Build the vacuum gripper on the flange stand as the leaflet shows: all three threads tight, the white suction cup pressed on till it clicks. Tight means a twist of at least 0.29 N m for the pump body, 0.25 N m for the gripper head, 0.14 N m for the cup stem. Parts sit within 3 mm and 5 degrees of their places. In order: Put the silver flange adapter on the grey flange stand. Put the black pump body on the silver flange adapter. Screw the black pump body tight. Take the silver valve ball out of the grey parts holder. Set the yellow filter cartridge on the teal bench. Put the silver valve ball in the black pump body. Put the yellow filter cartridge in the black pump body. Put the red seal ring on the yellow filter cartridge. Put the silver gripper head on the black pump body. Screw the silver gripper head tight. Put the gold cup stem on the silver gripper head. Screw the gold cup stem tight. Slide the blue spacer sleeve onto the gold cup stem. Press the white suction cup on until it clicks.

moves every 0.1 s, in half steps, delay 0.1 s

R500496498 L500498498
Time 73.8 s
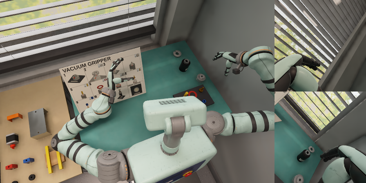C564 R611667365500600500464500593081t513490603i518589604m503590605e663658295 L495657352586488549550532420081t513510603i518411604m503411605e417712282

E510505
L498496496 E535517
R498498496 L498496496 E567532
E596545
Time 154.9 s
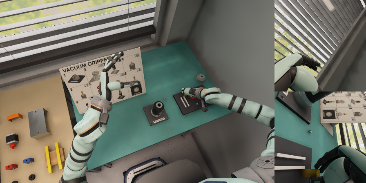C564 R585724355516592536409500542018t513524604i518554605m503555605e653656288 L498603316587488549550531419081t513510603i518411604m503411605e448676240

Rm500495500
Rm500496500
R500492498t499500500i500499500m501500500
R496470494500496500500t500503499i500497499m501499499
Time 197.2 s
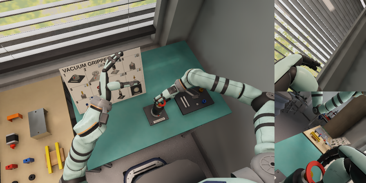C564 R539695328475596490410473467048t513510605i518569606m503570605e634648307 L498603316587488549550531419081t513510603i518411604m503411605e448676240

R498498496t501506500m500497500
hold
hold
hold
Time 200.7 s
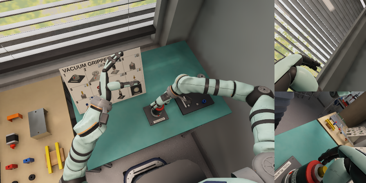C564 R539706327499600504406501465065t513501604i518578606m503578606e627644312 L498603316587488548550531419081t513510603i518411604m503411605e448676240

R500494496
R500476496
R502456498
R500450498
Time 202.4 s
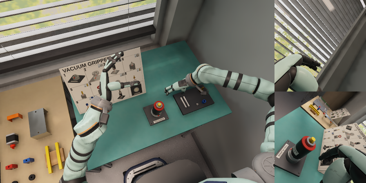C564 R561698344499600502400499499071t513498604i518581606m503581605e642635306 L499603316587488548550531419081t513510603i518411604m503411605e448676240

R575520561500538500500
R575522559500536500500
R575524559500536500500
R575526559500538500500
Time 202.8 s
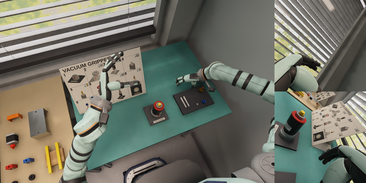C564 R576702356499600501403499524071t513498604i518581606m503581605e647636302 L498603316587488549550531419081t513510603i518411604m503411605e448676240

R573528559500538498500
R573530559500536498500e492514502
R571532557500536500500e486518507
R569534557500536498500
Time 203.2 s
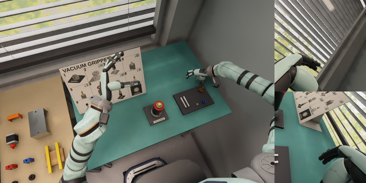C564 R596710371499600500416499554071t513498604i518581606m503581605e648639301 L499603316587488549550531419081t513510603i518411604m503411605e448676240

R569536557502538498500
R567538553502536498500
R552534542500530498500
R535526530502522498500
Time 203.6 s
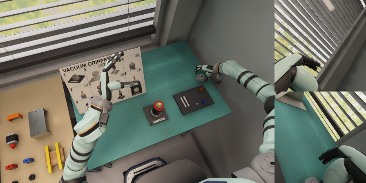C564 R612719384499600499434500575071t513498604i518581606m503581605e642646303 L499603316587488549550531419081t513510603i518411604m503411605e448676240

R517512515502512498500
hold
hold
R498496496
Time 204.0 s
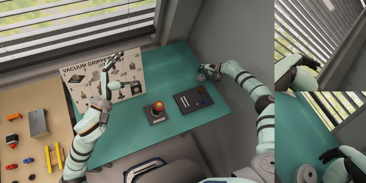C564 R617723388499600499442500582071t513498604i518581606m503581605e638649304 L498603316587488549550531419081t513510603i518411604m503411605e448676240

R498498498
R496510498
R492522496502500500500
R494528496
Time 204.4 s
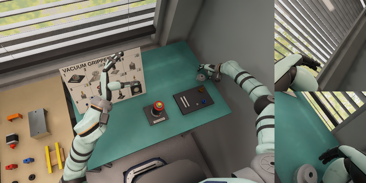C564 R617724389500600500442500581071t513498604i518581606m503581605e636651305 L499603316587488549550531419081t513510603i518411604m503411605e448676240

R498530498
R498524498
R498518496
R500508496
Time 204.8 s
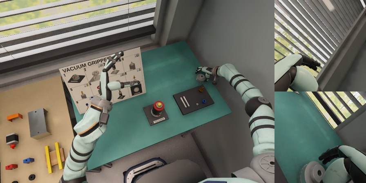C564 R616731389499600500442500581071t513498604i518581606m503581605e631656305 L498603316587488549550531419081t513510603i518411604m503411605e448676240

hold
hold
hold
hold
R498494496
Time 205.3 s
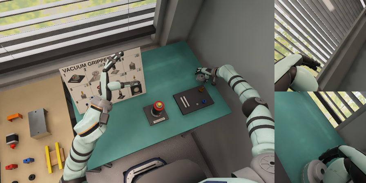C564 R616733389500600500442500581071t513498604i518581606m503581605e629657305 L499603316587488548550531419081t513510603i518411604m503411605e448676240

R496492496
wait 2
R500496496
hold
Rt500506500i500496500m500495500
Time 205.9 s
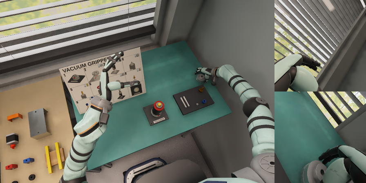C564 R616733389500600500442500582071t513498604i518581606m503581605e630657305 L499603316587488549550531419081t513510603i518411604m503411605e448676240

hold
Rt500505500i500496500m500495500
Rt500505500i500496500m500495500
Rt500505500i500496500m500495500
Rt500505500i500496500m500495500
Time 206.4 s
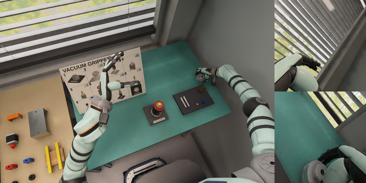C564 R616733389500600500442500582059t513504604i518576606m503575605e630657305 L498603316587488549550531419081t513510603i518411604m503411605e448676240

Rt499500500i500496500m500495500
Rt500499500i500496500m500495500
Ri500496500m500500499
Ri500496500m500501500
Ri500496500
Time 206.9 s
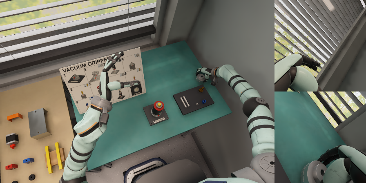C564 R616733389500600500442500581053t513505604i518569606m503571605e630657305 L498603316587488549550531419081t513510603i518411604m503411605e448676240

Rt500505500i500499500m500498500
Rt500511500i500496499m500496499
Rt501516499i499492499m500494499
R496484496500494498500
R492462492500484498500t501515499i500490499m500494499
R489448488502476500500t500514499i500490499
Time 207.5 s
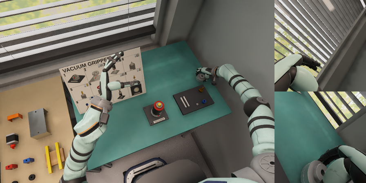C564 R616731388501600500439500579049t513508604i518569605m503570605e630656305 L499603316587488549550531419081t513510603i518411604m503411605e448676240

R487440485502468502500m501494499
R483440483500464502500
R479442481498464500500e508472508
R475446479500462500500e508472508
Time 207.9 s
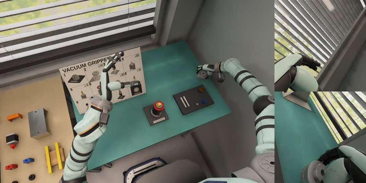C564 R613719386500600501422499562049t513507605i518568605m503570605e636651304 L499603316587488548550532419081t513510603i518411604m503411605e448676240

R473448475500462500500
R469450473498464500500
R469454471498464502500
R467456470500462502500
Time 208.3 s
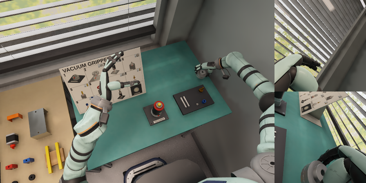C564 R607709381500600501408500538049t513507605i518568605m504570605e639645305 L498603316587488548550531419081t513510603i518411604m503411605e448676240

R463458470500462500500
R460460468500462500500
R460464466498464500500
R460466466498464500500
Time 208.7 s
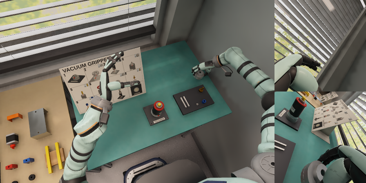C564 R599701375500600501400500510049t513507605i518568605m504570605e640642306 L499603316587488548550531419081t513510603i518411604m503411605e448676240

R458468466500462502500
R458472464500462502500
R458474464498464500500
R456474462498462500500
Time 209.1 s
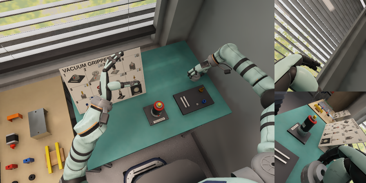C564 R590696368500600501402500482049t513507605i518568605m504570605e638640307 L499603316587488549550531419081t513510603i518411604m503411605e448676240

R454476462500462500500e479490513
R456480464500464500500e477490513
R456482462500464500500
R456484462500464500500
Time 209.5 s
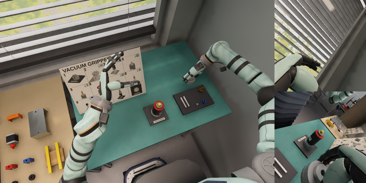C564 R580692361500600501411500455049t513507605i518568605m504570605e635638310 L498603316587488549550531419081t513510603i518411604m503411605e448676240

R454484462498464500500t502515499i499491499
R456486462498464500500
R456488462500462500500
R456490462500462500500
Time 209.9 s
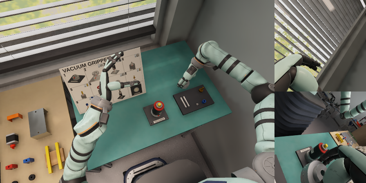C564 R571690353499600501427500431049t514507605i518568605m504570605e629638312 L498603316587488549550531419081t513510603i518411604m503411605e448676240

R454492460500464500500
R454492460500466500500
R456494462500464500500
R456496462500464500500
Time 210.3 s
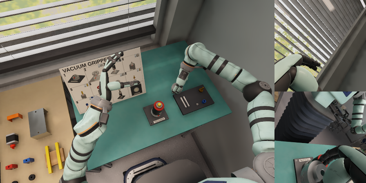C564 R560689345499600501449500414049t514507605i518568605m504570605e622639315 L498603316587488549550531419081t513510603i518411604m503411605e448676240

R456498462500464500500t500515498
R456500462500464500500
R456502462498464500500
R456502462500464500500
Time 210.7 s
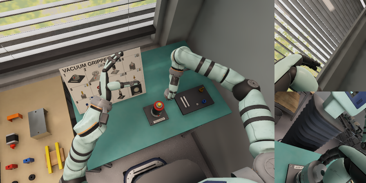C564 R550689337499600500476500403049t514507604i518568605m504570605e612640317 L498603316587488549550531419081t513510603i518411604m503411605e448676240

R456504462500464500500
R460504464500466500500
R464504468500470500500
R475502477500480500500
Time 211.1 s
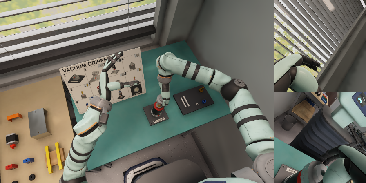C564 R541691329499600500503500400049t514507604i518568605m504570605e601640318 L498603316587488549550531419081t513510603i518411604m503411605e448676240

R491498488500492502500t499514499i500491499
R500496496500498502500
hold
hold
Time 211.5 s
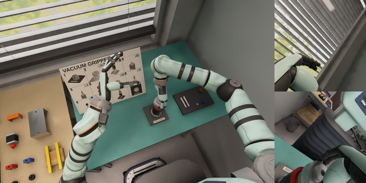C564 R538692328499600500510500400049t512507604i518568605m504570605e597641317 L498603316587488549550531419081t513510603i518411604m503411605e448676240

hold
hold
R502498498
R504500498
hold
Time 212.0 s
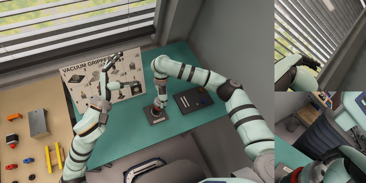C564 R538692328499600500510500400049t512507604i518568605m504570605e597641317 L498603316587488549550531419081t513510603i518411604m503411605e448676240

R502496498
hold
Rt501515499
R504506498502500498500
R508516498
R506520498500500498500
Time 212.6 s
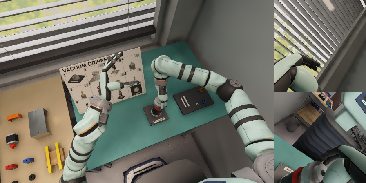C564 R539693328500600500510500400049t512507604i518568605m504570605e597642317 L498603316587488548550531419081t513510603i518411604m503411605e448676240

R502518496
R502518496
R502516498
R500508498
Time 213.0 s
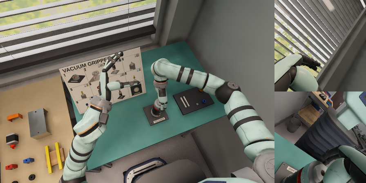C564 R540698328501600500510500400049t512507604i518568605m504570605e597645316 L498603316587488549550531419081t513510603i518411604m503411605e448676240

R500500498502500500500
hold
Rt502515499m500494499
R502498498500502500500
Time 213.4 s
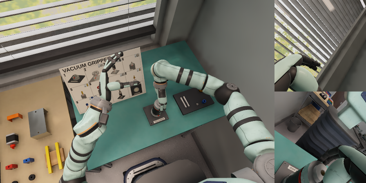C564 R540700328501600500509500400049t512507604i518568605m504570605e596646316 L498603316587488548550531419081t513510603i518411604m503411605e448676240

R502498498500518500500
R502496498500540500500
R502496498500566500500
R500498496500588500500
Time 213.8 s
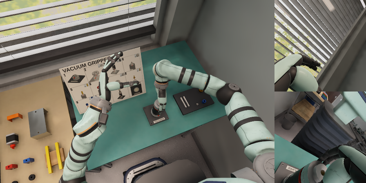C564 R539699327501600500494500400049t513507604i518568605m503570605e600646316 L498603316587488548550531419081t513510603i518411604m503411605e448676240

R500498498500596502500e582512488
R500498498500596502500
R500498498500598500500
R500498500500598500500
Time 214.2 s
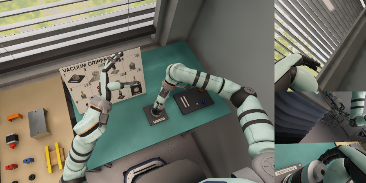C564 R539700327501600500431501427049t513508605i518569605m503570605e617649313 L498603316587488548550532419081t513510603i518411604m503411605e448676240

R500498500500598502500
R502498500502596502500
R502498500500596502500e535496486
R502498500500596502500
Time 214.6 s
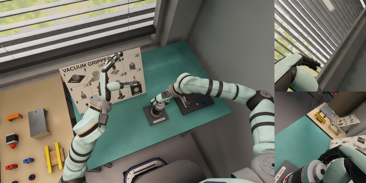C564 R538700327501600500400501494049t514509605i519569605m504571605e630648309 L498603316587488548550531419081t513510603i518411604m503411605e448676240

R502498500500596500500
R502498502500598500500e482542491
R502498502502598500500t500512498i499488499
R502496502502598500500
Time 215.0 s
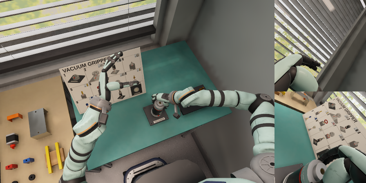C564 R538700327500600498422501563049t515509605i519570605m504571605e631653307 L498603316587488548550531419081t513510603i518411604m503411605e448676240

R502498502502598500500
R504498502502596498500
R504496500502582498500t498514499i499490499
R504496500502564498500
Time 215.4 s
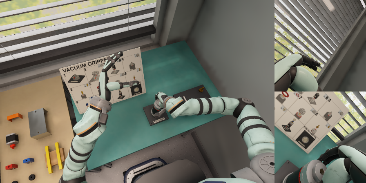C564 R538700328499600499486501599049t516507604i519568605m504569605e617662307 L498603316587488549550531419081t513510603i518411604m503411605e448676240

R504496498502538498500
hold
R504496498
hold
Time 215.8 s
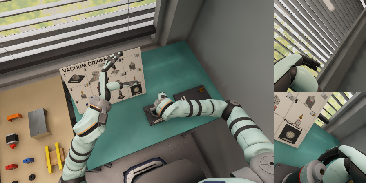C564 R538700328500600500517500599049t515507604i519568605m504569605e609666306 L498603316587488548550531419081t513510603i518411604m503411605e448676240

Rt498511500i499493500m500496500
R504496498500498500500t499504500i500498500m500499500
R504496498500492500500t500499500i500501500m500501500
R504498498500478500500t500499500i500501500m500501500
R504498498500458500500t499498500i500502500m500502500
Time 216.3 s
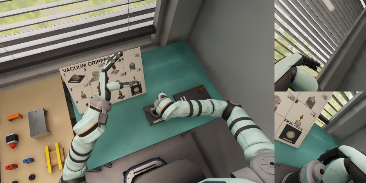C564 R538700328500600500514500599051t515506605i519569606m504570605e609666306 L498603316587488548550531419081t513510603i518411604m503411605e448676240

R502498496498432502500t499498500i500502500m500503500
R502498496498410502500t499496500i500506500m500504500
R502496496500400502500t499498500i499505500
R502494496500398502500t499499500i499503500m500502500
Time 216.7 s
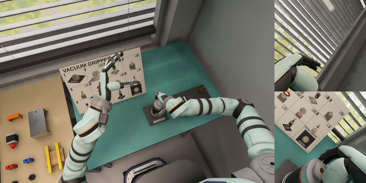C564 R538700328500600499467501594057t515503605i519573606m504573605e621661307 L498603316587488548550531419081t513510603i518411604m503411605e448676240

R500496496500398502500t499500500
R500496498500398502500m500501500
R502496498498398502500
R502494500498400502500t499501500
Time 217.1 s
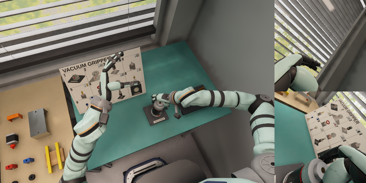C564 R539700327502600500410502543061t514502605i518576606m504575605e632651307 L498603316587488549550531419081t513510603i518411604m503411605e448676240

R500494502500400504500
R500494500498400502500
R500494498498400502500
R500496496498398502500
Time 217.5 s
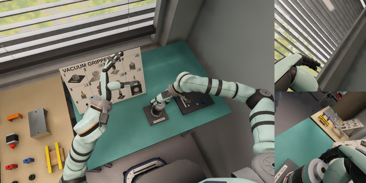C564 R539700327502600500405501468060t513503605i518576606m504576605e627647311 L498603316587488549550531419081t513510603i518411604m503411605e448676240

R500496498500398500500
R500494498500398500500
R500496498500400500500
R500496498500400500500
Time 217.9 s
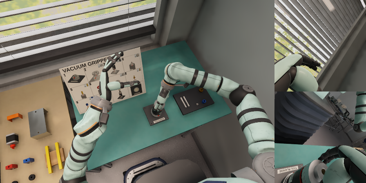C564 R540700327500600500455500411060t513503605i518576606m504576605e610647315 L498603316587488549550531419081t513510603i518411604m503411605e448676240

R500496500502398500500
R500496500502398498500
R498496500502400498500
R498496500502402500500e444474499
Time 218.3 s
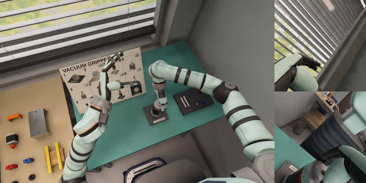C564 R540700328500600500530500405060t513503605i518576606m504576605e592643317 L498603316587488549550531419081t513510603i518411604m503411605e448676240

R500496500502414500500e458464502
R500496498502432498500e474466499
R502496498500460498500
hold
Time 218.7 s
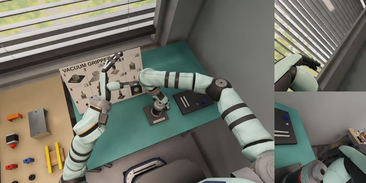C564 R539700328500600501582500443060t513503605i518576606m504576605e584637317 L498603316587488548550531419081t513510603i518411604m503411605e448676240

hold
hold
Rt500504500i500496500m500495500
hold
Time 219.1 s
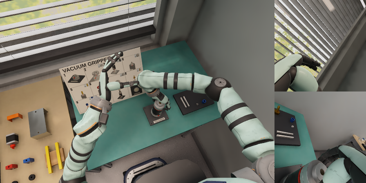C564 R539700328500600500585500448060t513503605i518576606m504575605e583637317 L498603316587488549550531419081t513510603i518411604m503411605e448676240

Rt500504500i500496500m500495500
Rt500499500i500496500m500495500
Ri500496500m500495500
Ri500496500m499500500
Ri500496500m500501500
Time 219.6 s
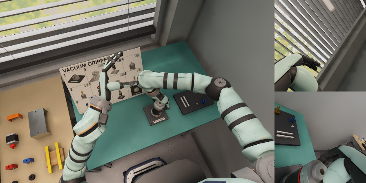C564 R539700328501600500585500447053t513504605i518570606m504569606e583637317 L498603316587488548550531419081t513510603i518411604m503411605e448676240

Rt500501500i500500499m500499500
Rt500507500i500497499m500497499
Rt500512500i500494499m500495499
Rt500514500i499491500m500494499
hold
R502496498500512502500t500514499i499490499m500493499
